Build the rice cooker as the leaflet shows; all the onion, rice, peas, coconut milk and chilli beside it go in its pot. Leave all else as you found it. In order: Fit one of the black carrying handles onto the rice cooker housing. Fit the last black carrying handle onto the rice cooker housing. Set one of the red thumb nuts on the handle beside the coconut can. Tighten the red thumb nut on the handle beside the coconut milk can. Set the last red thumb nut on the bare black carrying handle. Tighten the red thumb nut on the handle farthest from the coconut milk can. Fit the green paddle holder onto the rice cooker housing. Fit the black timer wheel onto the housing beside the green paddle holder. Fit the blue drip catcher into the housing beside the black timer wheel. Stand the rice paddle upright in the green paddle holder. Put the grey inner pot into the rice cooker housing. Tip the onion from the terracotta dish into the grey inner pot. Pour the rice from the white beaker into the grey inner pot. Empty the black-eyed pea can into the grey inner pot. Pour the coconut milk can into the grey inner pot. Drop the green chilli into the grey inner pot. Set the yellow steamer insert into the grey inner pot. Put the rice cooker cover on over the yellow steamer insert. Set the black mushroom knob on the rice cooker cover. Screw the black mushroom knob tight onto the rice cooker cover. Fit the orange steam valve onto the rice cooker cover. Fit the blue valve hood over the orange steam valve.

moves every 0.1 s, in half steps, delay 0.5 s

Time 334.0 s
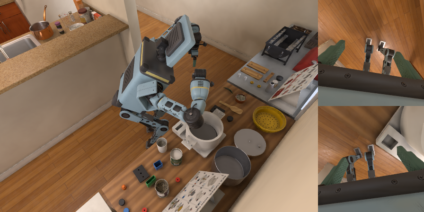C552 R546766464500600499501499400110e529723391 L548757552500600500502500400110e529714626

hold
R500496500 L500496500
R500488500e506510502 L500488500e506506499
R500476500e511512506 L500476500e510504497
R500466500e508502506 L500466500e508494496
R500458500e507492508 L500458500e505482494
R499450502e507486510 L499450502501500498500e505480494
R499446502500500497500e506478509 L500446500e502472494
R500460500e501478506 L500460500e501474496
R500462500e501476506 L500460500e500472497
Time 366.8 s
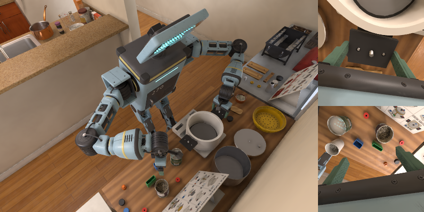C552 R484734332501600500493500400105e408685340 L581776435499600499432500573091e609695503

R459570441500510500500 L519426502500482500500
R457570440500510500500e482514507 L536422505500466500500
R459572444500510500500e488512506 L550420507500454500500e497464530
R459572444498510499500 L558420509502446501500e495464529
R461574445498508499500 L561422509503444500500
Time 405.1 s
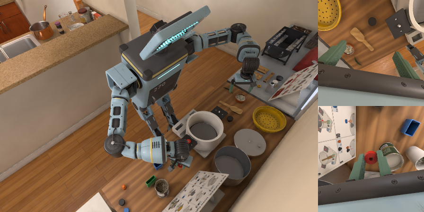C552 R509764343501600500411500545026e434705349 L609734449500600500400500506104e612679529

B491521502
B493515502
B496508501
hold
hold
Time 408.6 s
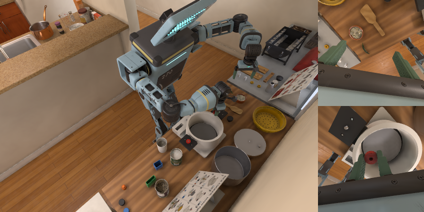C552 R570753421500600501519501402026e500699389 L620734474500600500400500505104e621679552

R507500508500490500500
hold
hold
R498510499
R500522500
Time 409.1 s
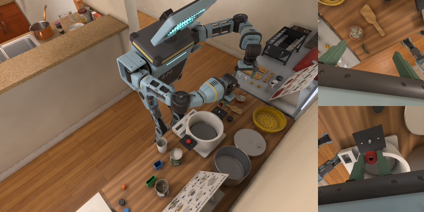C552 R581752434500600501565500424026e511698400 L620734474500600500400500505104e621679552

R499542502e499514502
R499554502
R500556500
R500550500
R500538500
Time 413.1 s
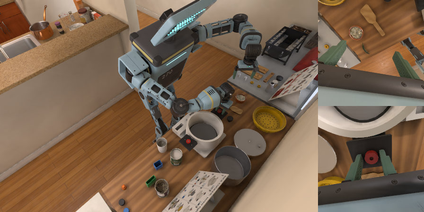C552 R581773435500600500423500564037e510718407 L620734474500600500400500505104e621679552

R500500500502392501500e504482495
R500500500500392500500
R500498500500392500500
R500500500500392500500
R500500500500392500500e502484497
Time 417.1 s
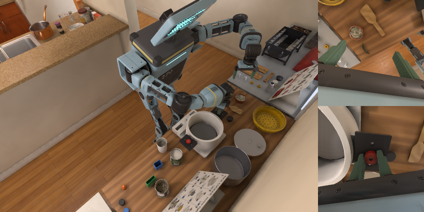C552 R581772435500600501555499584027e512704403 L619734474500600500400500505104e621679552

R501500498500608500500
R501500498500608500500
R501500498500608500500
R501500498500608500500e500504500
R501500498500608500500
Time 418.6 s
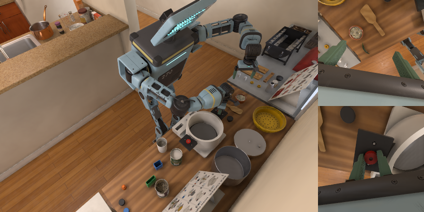C552 R581773435501600501448501415027e511712404 L619734474500600499400500505104e621679552

R503500500500608500500
R500500500500608500500
R500500500500602500511
R500500500500564500500e500506503
R502500501500522500500
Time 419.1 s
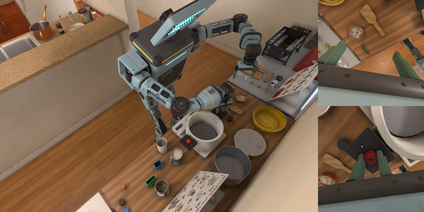C552 R581773435501600501400501498027e510716405 L619734475500600500400500505104e621679552

hold
hold
hold
R498500499500456500500
R498500499500412500500
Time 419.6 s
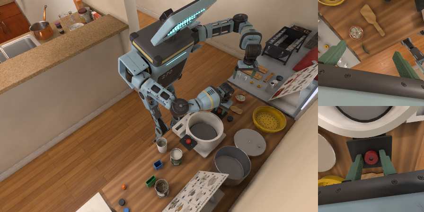C552 R581773435501600501427500569038e510718406 L620734474500600500400500505104e621679552

R500500500500392500500
R500500500500392500500e505480494
R500500500500392500500
R500498500500392500500
R500500500500392503500
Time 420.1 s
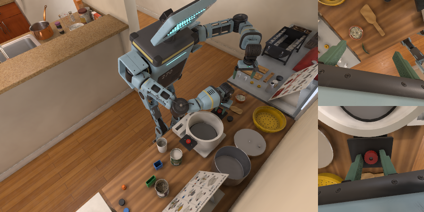C552 R581773435501600500410501543038e510717406 L619734474500600500400500505104e621679552

R501500498499394502500e505482496
R500500500500392500500
R500500500500392500500
R500498500500394500500
R500500500502394501500e502484497
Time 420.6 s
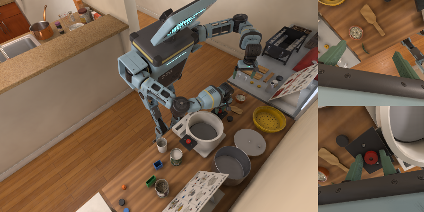C552 R581773435501600501415501447038e510713405 L619734474500600500400500505104e621679552

R500500500502394501500
R500500500500392500500
R499500502500392500500
R500500500500392500500e503486500
R500500500500392500500
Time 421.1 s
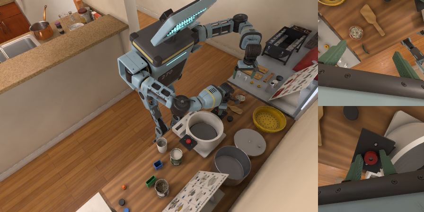C552 R581773435501600501489501401038e511711404 L619734474500600500400500505104e621679552

R500500500500392500500
R500502500500392500500
R501500498500392500500e503488500
R500500500500394500500
R500498500500394500500
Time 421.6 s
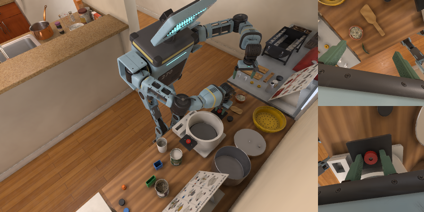C552 R582773435501600501578500437038e512707403 L619734474500600499400500505104e621679552

R500500500500392500500
R500500500500392500500e501490498
R500500500500392500500
R500498500500392500500
R500500500500394500500
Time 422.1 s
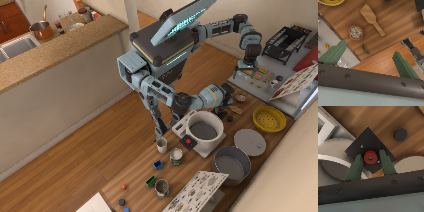C552 R582773435501600501595499531038e512705403 L620734474500600500400500505104e621679552

R500500500500400500500e502492501
R500500500500436500500
R500500500
hold
R501500498500500500462
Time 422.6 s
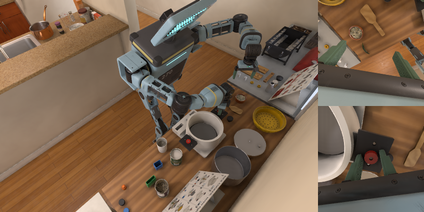C552 R581772435501600501525499597038e512704403 L619734474500600500400500505104e621679552

hold
hold
hold
R500500500500508500500
R500500500500546500500
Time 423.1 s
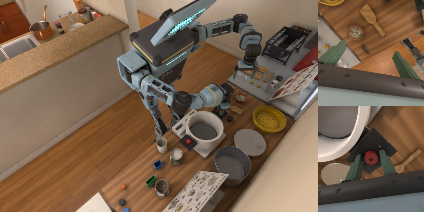C552 R582773435501600501487500599031e512703403 L619734474500600500400500505104e621679552

R500500500500584500500
R500500500500602500500e500502497
R500500500500606500500
R500500500500608500500
R500500500500608500500
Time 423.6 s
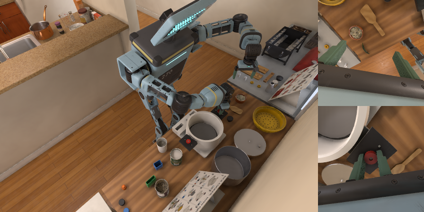C552 R582773435501600501493499600026e512703403 L619734474500600500400500505104e621679552

R500500500500610500500e499502502
R500500500500608500500
R500500500500608500500
R500500500500606500500
R500500500500608500500e500504500
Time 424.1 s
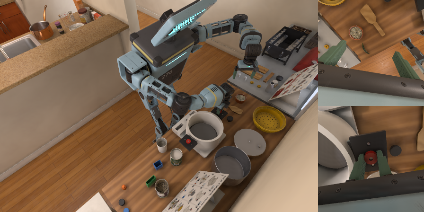C552 R581773435501600501583499555026e512705403 L620734474500600500400500505104e621680552

R502500501498606499500
R502500501498608499500
R503500500500608500500
R503500500500606500500e499506502
R503500500498606499500
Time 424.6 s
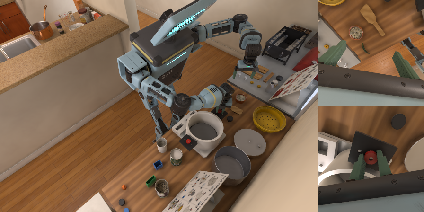C552 R581773435501600501595500469026e512707403 L620734474500600500400500505104e621679552

R503500500498608499500
R503500500498608499500
R503500500498608499500e500508503
R503500500500608500500
R503500500500608500500
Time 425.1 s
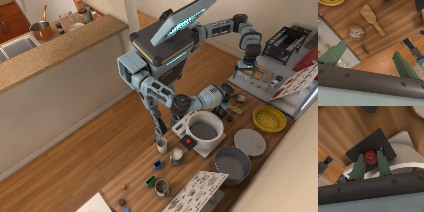C552 R581773435500600501526501403026e511709403 L619734474500600500400500505104e621679552

R503498500500606500500
R503498500500608500500e499508504
R503498500499608502500
R501498498499608502500
R501498498500606500500
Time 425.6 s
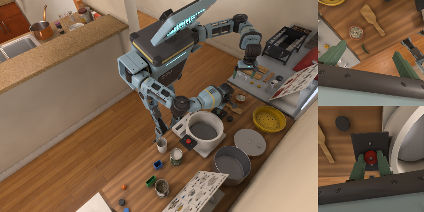C552 R581773435501600501425501434026e511713404 L619734474500600500400500505104e621679552

R501498498500606500500e499512504
R501498498500602500511
R501498498500564500500
R500498500500522500500
hold
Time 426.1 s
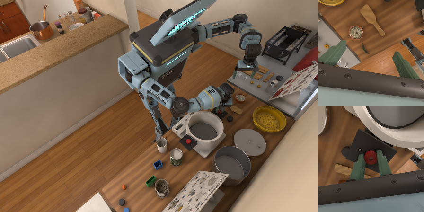C552 R581773435501600501404500527026e510717406 L620734475500600500400500505104e621679552

hold
hold
R500500500500456500500
R501500498500412500500e504482495
R501500498500394500500
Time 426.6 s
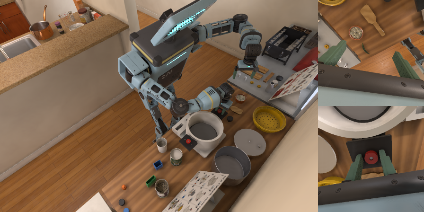C552 R581773435501600501428500569037e510718406 L620734474500600500400500505104e621679552

R500500500500394500500
R499502502500392500500e505484494
R500498500500392500500
R500500500500392500500
R500500500500392500500
R500500500500392500500e504484498
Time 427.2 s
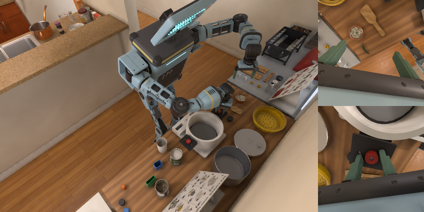C552 R582773435501600501401501514037e510715405 L619734474500600500400500505104e621679552

R500500500500394500500
R500500500500392500500
R500502500500392500500
R501498498499394502500e504484498
R500500500499394502500
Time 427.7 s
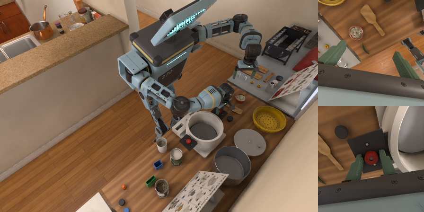C552 R581773435501600501428501431037e511713404 L619734474500600500400500505104e621679552

R500500500500392500500
R499500502500394500500e501488498
R500498500500394500500
R500498500500392500500
R500502500500392500500
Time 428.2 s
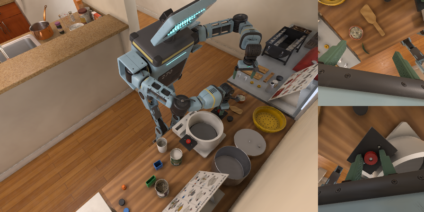C552 R582773435501600501519501402037e511709404 L619734474500600500400500505104e621679552

R501500498500392500500e503488500
R500500500500392500500
R500500500500392500500
R500500500500392500500
R500500500500392500500e503490500
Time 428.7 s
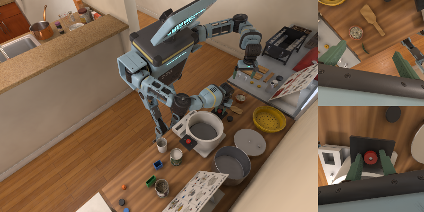C552 R581773435501600501596499472037e512706403 L619734474500600500400500505104e621679552

R500500500500392500500
R500500500500392500500
R500500500500394500500
R500500500500400500500e503492500
R500500500500438500500
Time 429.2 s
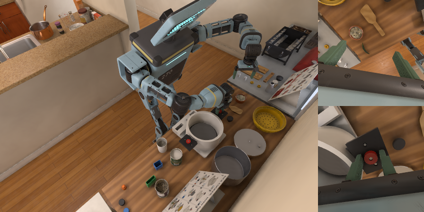C552 R582773435501600501575499566037e512704403 L619734474500600500400500505104e621679552

R500500500500478500500
R500500500500496500500
R500500500500500500463
hold
hold
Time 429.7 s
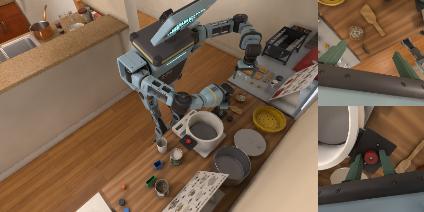C552 R582773435501600501491499600037e513703403 L619734474500600500400500505104e621679552

hold
R500500497500508500500
R501500498500544500500
R501500498500584500500
R500500500500604500500e500502500
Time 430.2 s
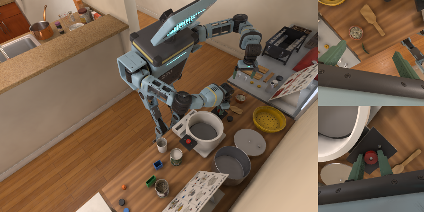C552 R582773435501600501486499599027e513703403 L619734474500600500400500505104e621679552

R500500500500608500500
R500500500500608500500
R500500500500608500500
R500500500500606500500e499502502
R500500500500606500500
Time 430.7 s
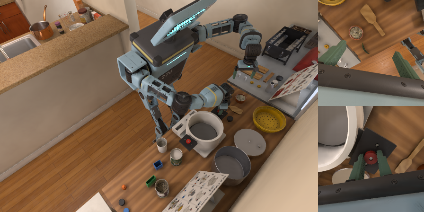C552 R582773435501600501518499598027e512704403 L619734474500600500400500505104e621679552

R500500500500608500500
R500500500500608500500
R502500501500608500500e500504500
R502500501500608500500
R502500501500608500500
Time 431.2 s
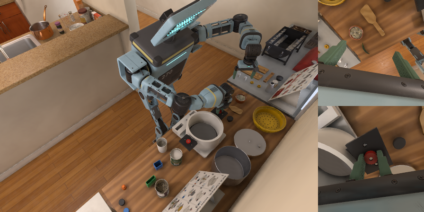C552 R581773435501600501596499528027e512705403 L619734474500600499400500505104e621679552

R503500500500608500500
R503500500500608500500e500506503
R503500500500608500500
R503500500500608500500
R503500500500608500500
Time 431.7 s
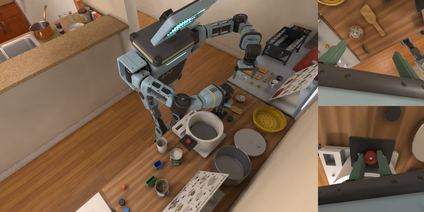C552 R581773435501600501582500442027e512707403 L619734474500600500400500505104e621679552

R503500500500608500500e500506503
R503500500500608500500
R503500500500608500500
R503500500500608500500
R503500500500608500500e499510504
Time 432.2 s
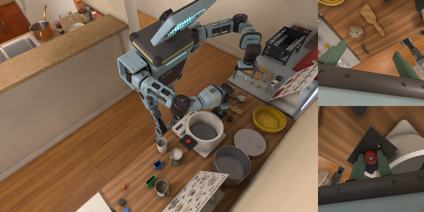C552 R581773435501600501486501401027e511711404 L619734474500600500400500505104e621679552

R503500500500608500500
R503500500500608500500
R501500498500608500500
R501500498500610500500e499512504
R502500501500602500500
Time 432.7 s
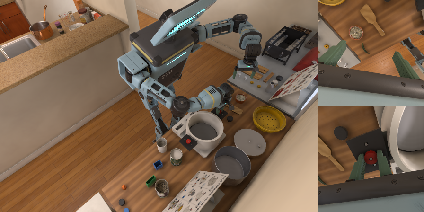C552 R581773435501600501414501450027e510713404 L619734474500600500400500505104e621679552

R502500501500564500500
R502500501500528500500
hold
hold
R500500500500500500513
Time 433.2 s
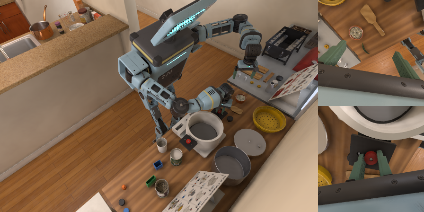C552 R581773435500600501415500553027e510717406 L619734474500600500400500505104e621679552

R500498500
R500488500
R500476500
R497456498500498500500
R490442490500496500540
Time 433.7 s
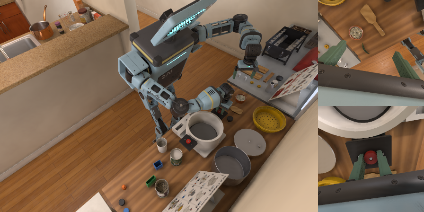C552 R581773435500600501427500568027e510718406 L619734474500600500400500505104e621679552

R466452469500488500540e474478458
R440474447502480501538e448490436
R426492432502474501500e432500428
R423500429500472500500e425504433
R422502428500472500500e420502437
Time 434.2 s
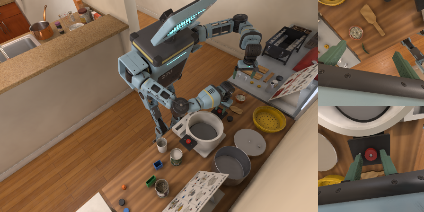C552 R581768435500600501426500568040e510716405 L620734474500600500400500505104e621679552

R422502431500472500500e417500444
R420504430500472503500e415498450
R423502429499472502500e415492456
R422504431500472500500e412492461
R422502431502472501500
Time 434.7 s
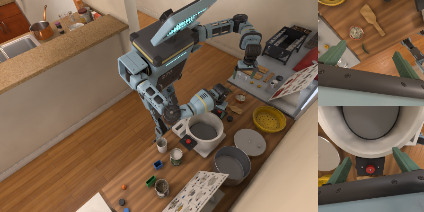C552 R566761421501600501415500553092e496714390 L619734474500600500400500505104e621679552

R422502428502474501500
R422504428500474500500
R422504428500472500500
R422506431499472502500
R422510431499472502500e416480494
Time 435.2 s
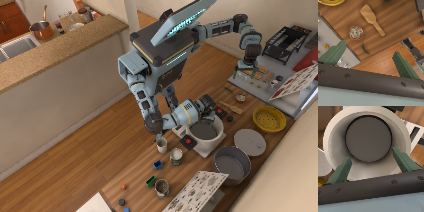C552 R543762400501600501403501526092e467712375 L620734474500600500400500505104e621679552

R425512430500472500500
R423512429500472500500
R420514430500472500500
R422514431500474500500
R423516429500474500500
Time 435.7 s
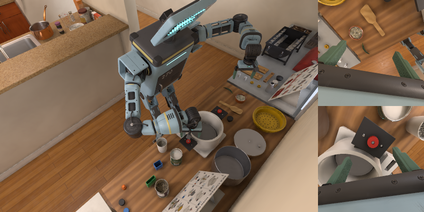C552 R521763381501600500400501500092e442709371 L619734474500600499400500505104e621679552

R425516430500472500500
R425514430499472502500
R422514431499472502500e458482513
R422516431500472500500e460482513
R425516430500472500500e468488513
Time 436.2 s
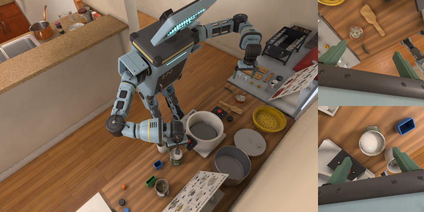C552 R500766361501600500403501475092e422705374 L619734474500600499400500505104e621679552

R425516433500472500500e473492512
R431512438498476499500
R445512451500480500500
R461506465499486502500
R478504479499492502500
